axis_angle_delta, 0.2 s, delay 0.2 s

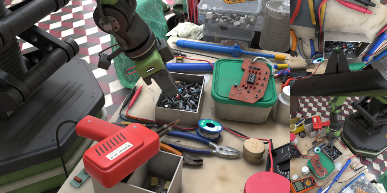R 484 32 74, 36 30 -88, -49 87 10, 8. Camera 664 -508 494, -32 72 -61, 92 38 -4

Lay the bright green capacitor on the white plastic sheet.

position: 0.6 3.3 0.1; rotation: 0.00 -0.36 -0.93 3.5; gripper: 0.5
